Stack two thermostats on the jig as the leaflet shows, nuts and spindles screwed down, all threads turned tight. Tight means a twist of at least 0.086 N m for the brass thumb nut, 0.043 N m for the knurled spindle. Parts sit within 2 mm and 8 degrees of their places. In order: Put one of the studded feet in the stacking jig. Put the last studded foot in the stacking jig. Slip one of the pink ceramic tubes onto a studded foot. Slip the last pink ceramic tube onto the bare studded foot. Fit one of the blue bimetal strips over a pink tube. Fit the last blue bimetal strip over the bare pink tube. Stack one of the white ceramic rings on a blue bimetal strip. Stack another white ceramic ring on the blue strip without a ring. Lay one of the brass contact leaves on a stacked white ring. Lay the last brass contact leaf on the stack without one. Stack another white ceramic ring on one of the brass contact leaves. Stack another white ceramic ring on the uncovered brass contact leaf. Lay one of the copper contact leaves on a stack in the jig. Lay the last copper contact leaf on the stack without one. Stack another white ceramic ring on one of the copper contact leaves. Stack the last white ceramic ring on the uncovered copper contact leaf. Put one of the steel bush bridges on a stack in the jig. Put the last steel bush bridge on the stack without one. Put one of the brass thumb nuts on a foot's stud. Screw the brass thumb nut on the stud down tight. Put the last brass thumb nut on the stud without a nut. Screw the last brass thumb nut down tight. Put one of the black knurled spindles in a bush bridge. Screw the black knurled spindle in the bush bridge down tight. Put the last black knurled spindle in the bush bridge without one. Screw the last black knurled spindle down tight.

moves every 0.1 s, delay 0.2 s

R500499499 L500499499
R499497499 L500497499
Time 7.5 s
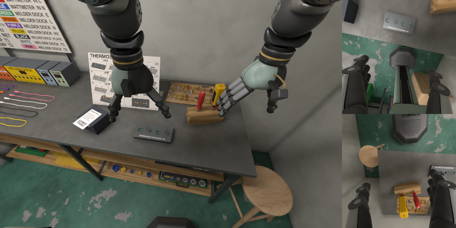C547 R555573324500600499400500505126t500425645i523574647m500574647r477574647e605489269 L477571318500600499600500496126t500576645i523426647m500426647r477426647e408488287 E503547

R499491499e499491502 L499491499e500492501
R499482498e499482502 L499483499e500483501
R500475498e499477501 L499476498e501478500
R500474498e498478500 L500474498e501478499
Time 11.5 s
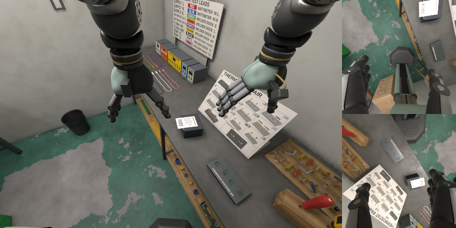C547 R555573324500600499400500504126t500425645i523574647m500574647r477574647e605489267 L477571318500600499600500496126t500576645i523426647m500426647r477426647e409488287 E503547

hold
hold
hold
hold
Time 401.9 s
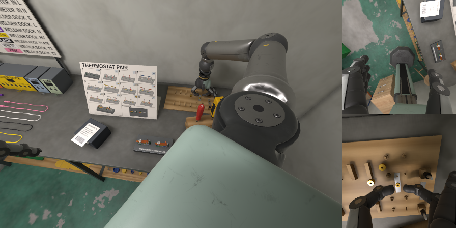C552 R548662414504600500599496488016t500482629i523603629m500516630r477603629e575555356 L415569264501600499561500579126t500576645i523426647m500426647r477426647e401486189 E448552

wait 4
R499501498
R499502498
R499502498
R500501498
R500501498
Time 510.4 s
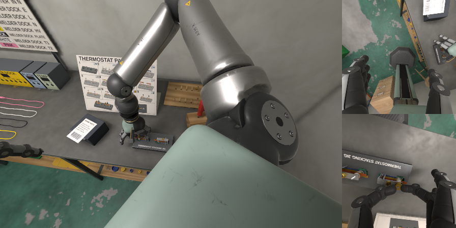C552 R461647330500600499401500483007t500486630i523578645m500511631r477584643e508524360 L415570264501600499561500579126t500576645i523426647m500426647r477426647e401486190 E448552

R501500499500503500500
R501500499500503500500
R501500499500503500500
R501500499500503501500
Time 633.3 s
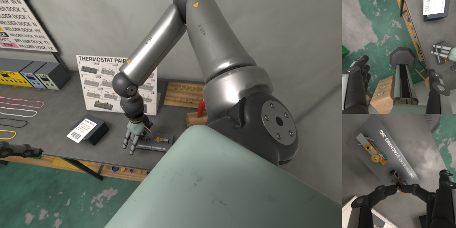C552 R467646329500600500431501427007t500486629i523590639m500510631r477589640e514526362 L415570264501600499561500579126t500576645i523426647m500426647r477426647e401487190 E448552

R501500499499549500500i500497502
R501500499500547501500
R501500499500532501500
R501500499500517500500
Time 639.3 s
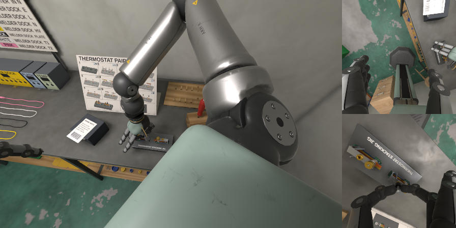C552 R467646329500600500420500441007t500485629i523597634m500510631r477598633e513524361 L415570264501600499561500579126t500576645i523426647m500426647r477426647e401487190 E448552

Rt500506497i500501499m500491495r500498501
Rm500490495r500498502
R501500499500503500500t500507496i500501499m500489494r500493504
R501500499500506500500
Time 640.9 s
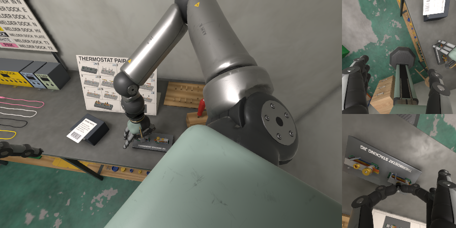C552 R467645330500600500408500460006t500486629i523589640m500510631r477578645e514526362 L415570264501600499561500579126t500576645i523426647m500426647r477426647e401487190 E448552

R501500500500506500500
R501499499500498500500
hold
hold
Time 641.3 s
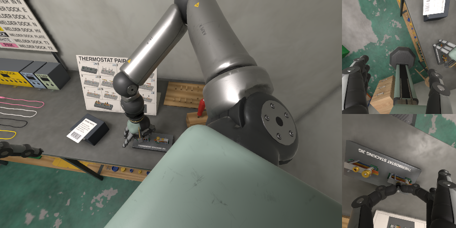C552 R467645330500600500405500468006t500486629i523589640m500510631r477578645e514526362 L415570264501600499561500579126t500576645i523426647m500426647r477426647e401487190 E448552

hold
hold
Rt500506496m500489494r500499500
Rt500502499m500497499r500499500
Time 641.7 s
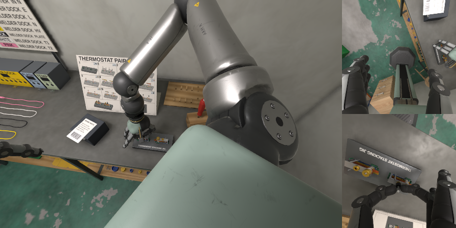C552 R467645329500600500407500464006t500486629i523589640m500510631r477578645e514526362 L415570264501600499561500579126t500576645i523426647m500426647r477426647e401487190 E448552

Rt500499500m500501500r500501500
Rr500501500
Rt500498500m500501500
Rt500498500m500502500
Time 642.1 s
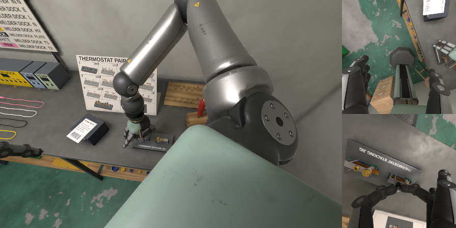C552 R467645329500600500407500464007t500486629i523589640m500511631r477579644e514526362 L415570264501600499561500579126t500576645i523426647m500426647r477426647e401487190 E448552

Rt500496500m500504500
Rt500496500i500505496m500506500r500509496
Ri500507495r500516491
Ri500510492r500515491
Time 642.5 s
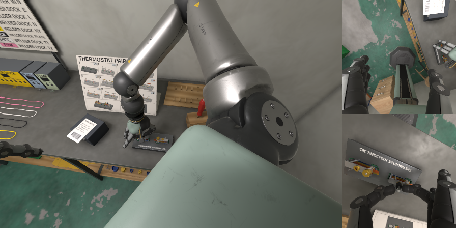C552 R467645329500600500407500464013t500483629i523589640m500514631r477579644e514526362 L415570264501600499561500579126t500576645i523426647m500426647r477426647e401487190 E448552

Ri500508493r500512491
Ri500504496r500509493
Rr500507494
hold
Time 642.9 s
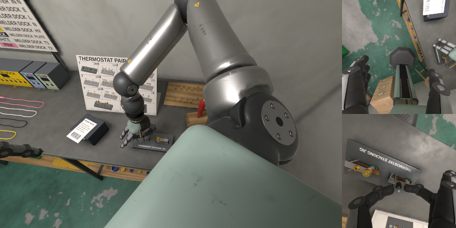C552 R467645329500600500407500464018t500481629i523597634m500517631r477596634e514526362 L415570264501600499561500579126t500576645i523426647m500426647r477426647e401487190 E448552

R500499499
R500496499
R500491499
R502481500r500501500
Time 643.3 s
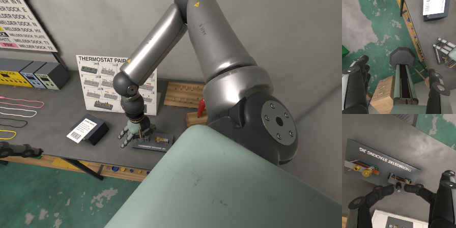C552 R467645329500600500407500464019t500481629i523596635m500517631r477602630e514526362 L415570264501600499561500579126t500576645i523426647m500426647r477426647e401487190 E448552

R504472503
R510465510
R518463520
R530468532e558496500
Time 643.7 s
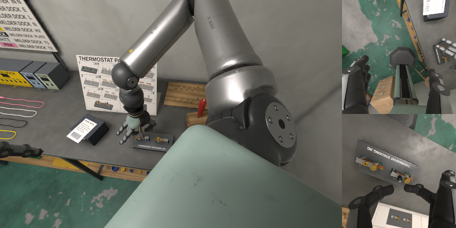C552 R468636331500600500407500464019t500481629i523596635m500517631r477603629e518521361 L415570264501600499561500579126t500576645i523426647m500426647r477426647e401487190 E448552

R539478540e565509500
R544488543e565518498
R546495543501502499500e559519494
R549498541501508499500e556525490
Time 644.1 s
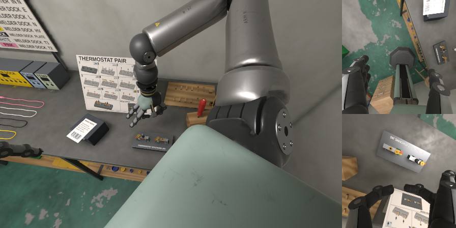C552 R481624346499600499407499464019t500481629i523596635m500517631r477603629e543519361 L415570264501600499561500579126t500576645i523426647m500426647r477426647e401487190 E448552

R548499537501512499500
R536500525501512499500
R522500514501510499500e517522495
R516500510501508499500e511509495
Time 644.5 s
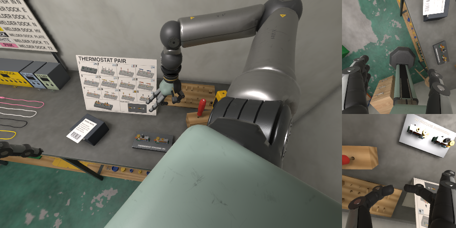C552 R500623362498600499403498476019t500481629i523596635m500517631r477603629e570533357 L415570264501600499561500579126t500576645i523426647m500426647r477426647e400487190 E448552

R515499509501508499500e511501494
R516499508501508499500e511495493
R516499508500508500500e510490492
R519499510500509500500e511476489
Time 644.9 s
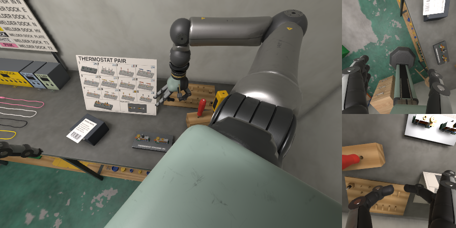C552 R507624367499600500401499488019t500481629i523596635m500517631r477603629e577541354 L415570264501600499561500579126t500576645i523426647m500426647r477426647e401487190 E448552

R530499515500514500500e510458482
R540499519500520500500e513457477
R547499521501523501500e515465474
R553501523501526501500
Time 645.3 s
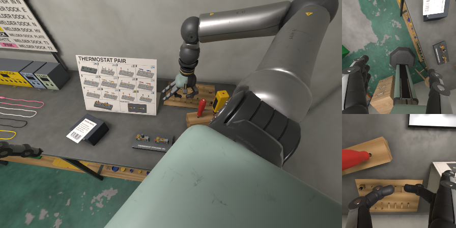C552 R518624373499600500400499507019t500481629i523596635m500517631r477603629e582529349 L415570264501600499561500579126t500576645i523426647m500426647r477426647e400487190 E448552

R558505523500527501500
R558510520500527501500
R555519517501526501500
R549529513501523500500
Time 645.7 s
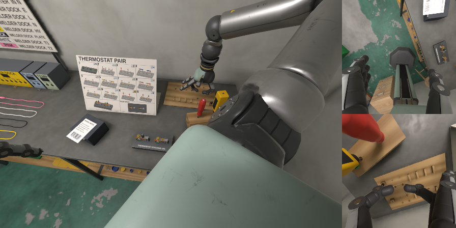C552 R540626384497600501410497544019t500481629i523596635m500517631r477603629e588517338 L415570264501600499561500579126t500576645i523426647m500426647r477426647e400487190 E448552

R536535508501516500500
R522536504501510500500
R511532501501505500500
R504526500
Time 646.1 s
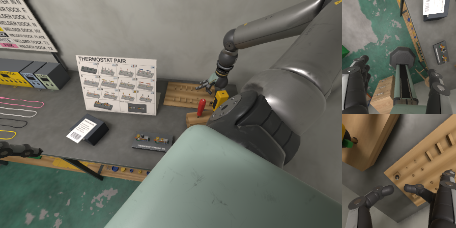C552 R559639389497600502428496569019t500481629i523596635m500517631r477603629e591519336 L415570264501600499561500579126t500576645i523426647m500426647r477426647e400487190 E448552

R501516499
R500508498500500500500
hold
hold
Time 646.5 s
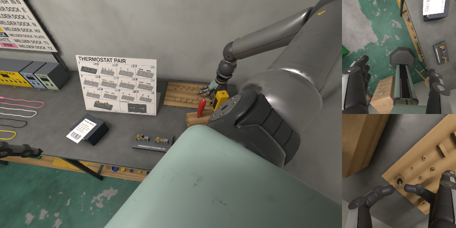C552 R561649390497600503430496571019t500481629i523596635m500517631r477603629e591525339 L415570264501600499561500579126t500576645i523426647m500426647r477426647e400487190 E448552

R500499499
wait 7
R499500499
R498502500500500499500
R498502500
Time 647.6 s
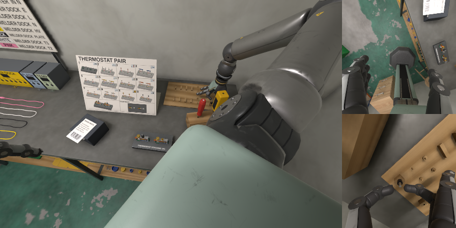C552 R561649390497600502430496571019t500481629i523596635m500517631r477603629e591526340 L415570264501600499561500579126t500576645i523426647m500426647r477426647e400487190 E448552

R499501500
R499503499501500500500
R500506498
R500505498
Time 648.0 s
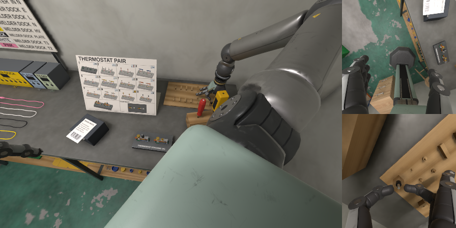C552 R560651390498600502430497571019t500481629i523596635m500517631r477603629e590527340 L415570264501600499561500579126t500576645i523426647m500426647r477426647e400487190 E448552

R500503499
R500501499
hold
hold
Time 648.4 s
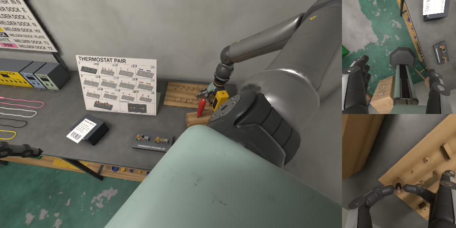C552 R560653390498600503430496571019t500481629i523596635m500517631r477603629e590528341 L415570264501600499561500579126t500576645i523426647m500426647r477426647e400487190 E448552

hold
hold
hold
R500498498
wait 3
Rt500504500i500506494m500496500
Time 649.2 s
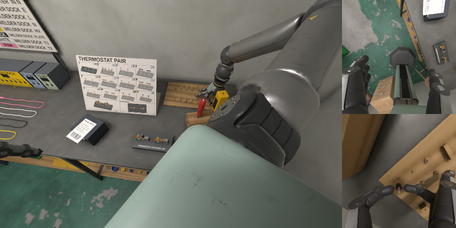C552 R560653390498600503430496571019t500481629i523596635m500517631r477603629e590528341 L415570264501600499561500579126t500576645i523426647m500426647r477426647e400487190 E448552

Rt500505500m500495500
Rt500505500m500495500
Rt500504500m500494500
Rt500503500m500494500
Rt500499499m500498499
Rt500501498i500503497m500496497r500498502
